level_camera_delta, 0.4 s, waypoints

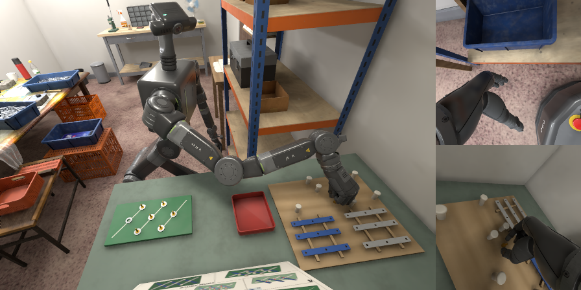R 374 601 396, 0 100 0, 60 0 -80, 8, tips 15 30 124, 15 63 125, 7 44 74, -10 40 66, -21 39 59. L -89 1125 1224, -33 84 -44, -65 -54 -54, 96, tips 15 12 123, 21 -106 124, 4 -106 125, -13 -107 122, -28 -104 102. Base. Camera 1472, -4 65 76, 100 6 0

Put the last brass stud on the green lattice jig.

R500500500500500500492t500505500i500495500m500500500r500500499l500500500 L500500500 B500500500
